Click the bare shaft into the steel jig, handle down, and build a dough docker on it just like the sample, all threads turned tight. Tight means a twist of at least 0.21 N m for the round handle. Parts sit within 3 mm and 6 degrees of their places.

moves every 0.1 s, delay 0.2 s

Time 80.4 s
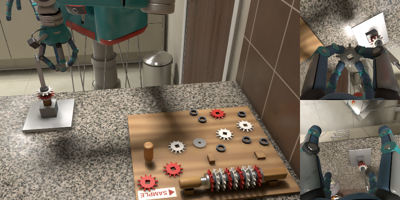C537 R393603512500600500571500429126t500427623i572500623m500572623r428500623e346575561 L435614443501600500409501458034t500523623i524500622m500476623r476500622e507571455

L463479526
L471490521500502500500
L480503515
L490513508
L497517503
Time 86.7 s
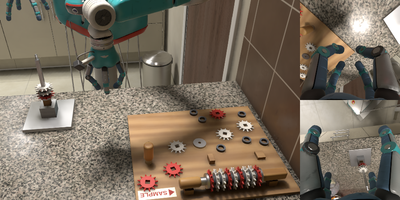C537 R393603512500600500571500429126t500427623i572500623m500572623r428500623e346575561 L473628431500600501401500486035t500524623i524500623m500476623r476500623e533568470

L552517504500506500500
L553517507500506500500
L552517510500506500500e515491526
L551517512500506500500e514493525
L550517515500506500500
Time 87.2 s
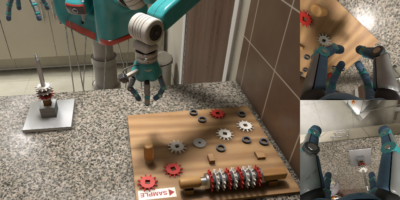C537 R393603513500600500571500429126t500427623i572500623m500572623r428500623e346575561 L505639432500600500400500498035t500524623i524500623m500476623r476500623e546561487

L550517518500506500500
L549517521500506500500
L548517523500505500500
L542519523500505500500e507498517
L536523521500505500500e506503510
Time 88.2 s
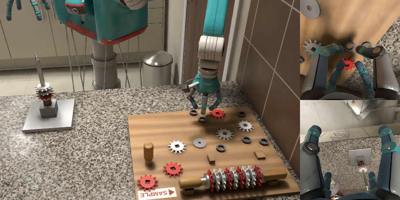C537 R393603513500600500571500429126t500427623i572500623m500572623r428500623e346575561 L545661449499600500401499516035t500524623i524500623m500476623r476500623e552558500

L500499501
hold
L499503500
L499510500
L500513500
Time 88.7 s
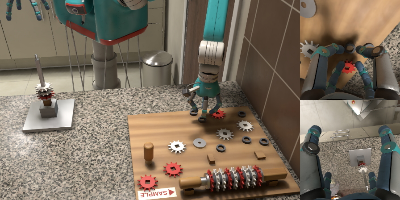C537 R393603513500600500571500429126t500427623i572500623m500572623r428500623e346575561 L546664449500600500401500516035t500524623i524500623m500476623r476500623e551559499

L500513500
L500511500
L500509500
L501506501
L501502501
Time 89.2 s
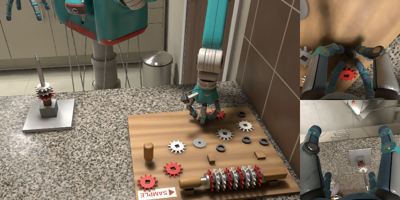C537 R393603513500600500571500429126t500427623i572500623m500572623r428500623e346575561 L545671449500600500401500516035t500524623i524500623m500476623r476500623e550561493

hold
hold
L500500500500500499500t500492500i492500500m500507500r507500500
Lt500497499i497500499m500502499r502500499
L501501501t500492497i489500496m500511496r510500496
L501501501500500500500t500488494i482500491m500518492r518500492
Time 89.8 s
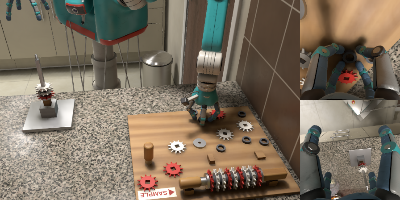C537 R393603513500600500571500429126t500427623i572500623m500572623r428500623e346575561 L545672449500600500401500516030t500521623i521500623m500478623r478500623e550561493

Lt500487494i481500491m500519492r519500492
Li483500492m500517492
L501499500t500489495r516500492
hold
hold
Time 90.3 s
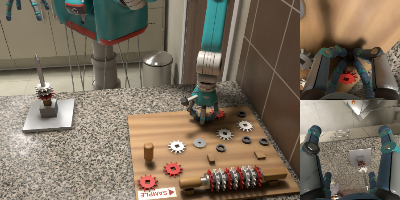C537 R393603513500600500571500429126t500427623i572500623m500572623r428500623e346575561 L545672449500600500401500516022t500518621i517500621m500482622r482500622e550562492

hold
L500487500
L498473499
L489464495e505491519
L477462489
L467468483
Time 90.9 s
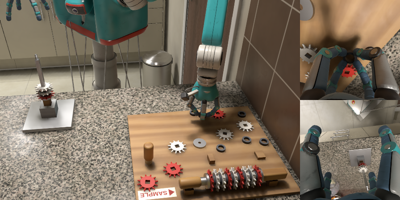C537 R393603513500600500571500429126t500427623i572500623m500572623r428500623e346575561 L545665448500600500401500516022t500517622i517500621m500482622r482500622e550559496

L459476480
L455479479
L454479482
L453479485
L452479487
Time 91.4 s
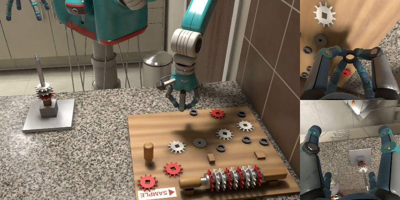C537 R393603512500600500571500429126t500427623i572500623m500572623r428500623e346575561 L524650438501600500401501516022t500517622i517500621m500482622r482500622e549558495

L452479489
L452479491
L451479494
L451479497
L451479499500500500500
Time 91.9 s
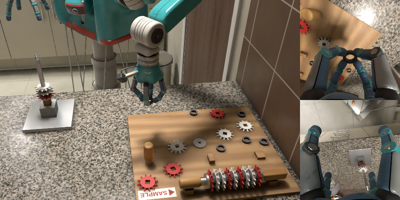C537 R393603513500600500571500429126t500427623i572500623m500572623r428500623e346575561 L495638432501600500401500516022t500517622i517500621m500482622r482500622e542563481

L450479501
L451479504
L451479507e472507475
L452479509e469504477
L451479511
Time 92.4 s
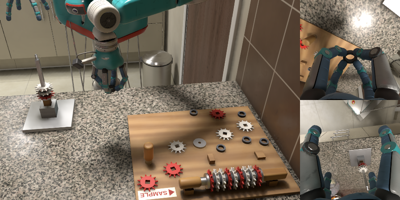C537 R393603512500600500571500429126t500427623i572500623m500572623r428500623e346575561 L470628433501600501401501516022t500517622i517500621m500482622r482500622e533568470

L452479514
L454479516
L454479519
L455480521
L456479523r517500491
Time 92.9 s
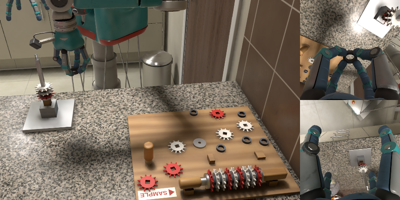C537 R393603512500600500571500429126t500427623i572500623m500572623r428500623e346575561 L444617440501600501401501516022t500517622i517500621m500482622r482500622e515570459

L457479525501500500500
L459480526
L463483525e462491499
L472494520
L482506514
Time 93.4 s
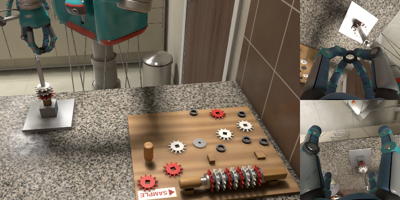C537 R392603512500600500571500429126t500427623i572500623m500572623r428500623e346575561 L420606452501600502401501516022t500517622i517500622m500482622r482500622e492568453

L492514507
L498516502
L501511501
hold
hold
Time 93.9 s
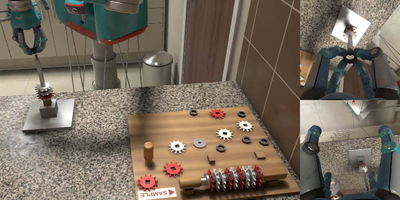C537 R393603512500600500571500429126t500427623i572500623m500572623r428500623e346575561 L413612457501600502401501516022t500517622i517500622m500482622r482500622e483569453

hold
hold
L502504502
L503508503
L503509502
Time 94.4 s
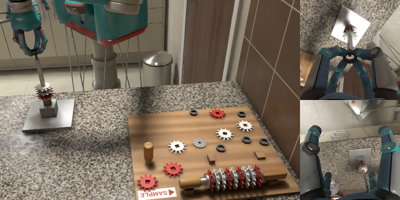C537 R393603512500600500571500429126t500427623i572500623m500572623r428500623e346575561 L413612457501600502401501516022t500517622i517500622m500482622r482500622e483569453

L501508501
L500506501
L501504501
L501503501
L501502501
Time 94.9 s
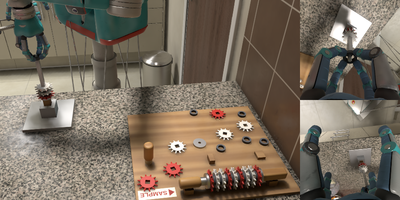C537 R393603512500600500571500429126t500427623i572500623m500572623r428500623e346575561 L413617458501600502401501516022t500517622i517500622m500482622r482500622e484572452

hold
hold
Lt500490496i484501493r517501491
hold
L501500500
L501509500
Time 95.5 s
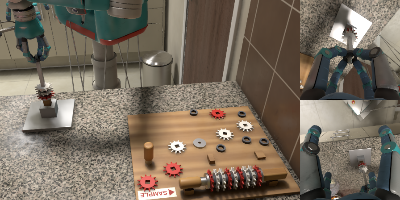C537 R393603512500600500571500429126t500427623i572500623m500572623r428500623e346575561 L414618458501600502401501516022t500518622i517500622m500482622r482500622e484572452

L501519501
L501524502
L501524501t500492496i488501494m501513494r513501494
L501519501t500497499i496500498m500504498r505500498
L501513501t500501500i501500500m500499500r499500500
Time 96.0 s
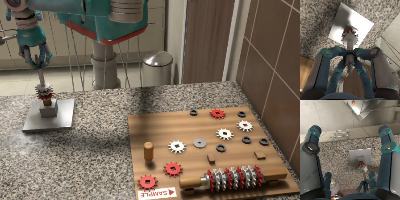C537 R393603512500600500571500429126t500427623i572500623m500572623r428500623e346575561 L414626458501600502401501516022t500518622i517500622m500482622r482500622e485575452

L501506501t500502500i502500500m500498500r498500500
Lt500503500i503500500m500497500r497500500
L500499501t500504500i503500500m500496500r496500500
Li503500500m500497500
Lt500503500i504500500
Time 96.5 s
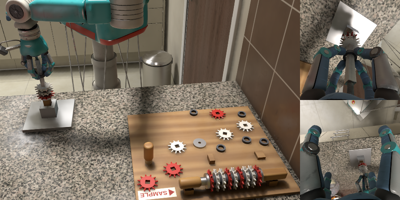C537 R393603512500600500571500429126t500427623i572500623m500572623r428500623e346575561 L414632458501600502401501516028t500521623i520500623m500479622r479500622e485579451

L501496501t500502500m500498501r498500501
L501485501499500500500t500502500m500498501r498500501
L500471500i502500501m500498501r498500501
L500457500
L502450499t500505500i505500500m500495500r495500500
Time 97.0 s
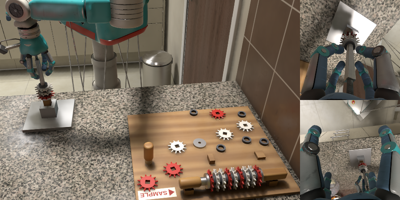C537 R393603512500600500571500429126t500427623i572500623m500572623r428500623e346575561 L414630458501600501401501516035t500525623i524500623m500476623r476500623e485577451

L509455489500499500500t500510500i510500500m500489500r490500500
L517467477500497500500m500490500e514485504
L525487466500496500500
L531505460500496500500
L535514459500496500500
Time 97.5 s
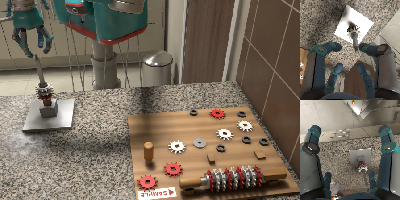C537 R392603513500600500571500429126t500427623i572500623m500572623r428500623e346575561 L417608453501600501401501514052t500533623i532500623m500468623r468500623e487568453

L537514461500496500500r499500500
L539513464499496500500
L541514466499496500500
L544514469500496500500
L545513472500496500500
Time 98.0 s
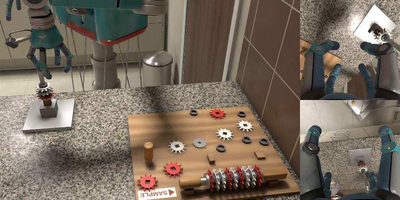C537 R393603512500600500571500429126t500427623i572500623m500572623r428500623e346575561 L436614431500600501400500506057t500535623i535500623m500465623r465500623e503571454

L547513476499496499500
L549513479499496500500
L551513483500495500500
L553513486500495500500
L553513491500496500500
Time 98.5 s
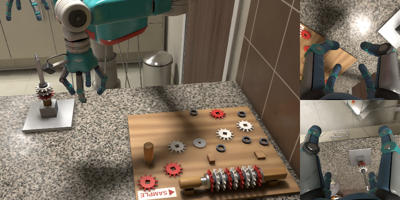C537 R393603512500600500571500429126t500427623i572500623m500572623r428500623e346575561 L461623416500600501400500499057t500535623i535500623m500465623r465500623e518573459

L554513495500496500500
L553513499500496500500
L554513502499496500500
L554514507500496500500
L553513511500496500500
